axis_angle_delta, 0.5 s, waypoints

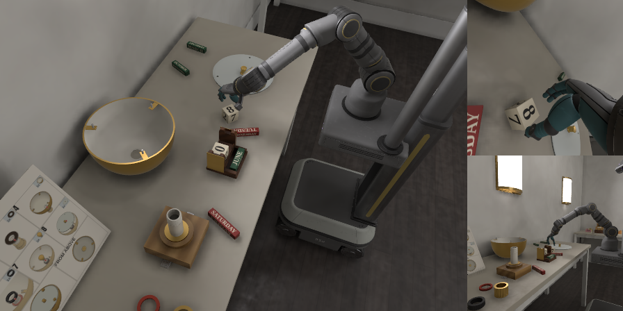R 521 207 862, -7 -20 -98, 95 -32 0, 62, tips 13 1 105, 18 76 105, 3 76 105. Base. Camera 236 1097 1759, 17 -59 -79, -94 -34 5

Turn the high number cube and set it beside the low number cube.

position: 0.1 -0.1 -3.3; rotation: 0.51 -0.27 -0.82 21.6; gripper: 6.3; thumb: 0.0 0.0 0.0; index: 0.0 0.0 0.0; middle: 0.0 0.0 0.0
base: 0.0 0.0 0.0
